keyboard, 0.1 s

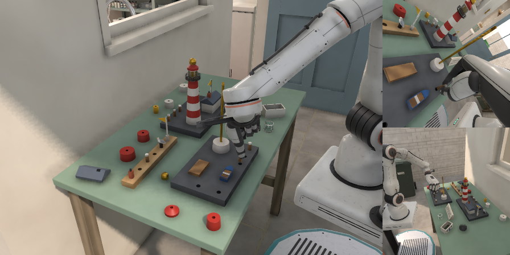R 147 586 836, 22 97 5, -3 -5 100, 0, tips 22 53 177, 23 81 178, 9 64 90, -14 60 80, -32 60 72. Base. Camera 666, -1 51 86, 100 2 0

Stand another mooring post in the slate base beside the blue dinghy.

> d1 f2 s1
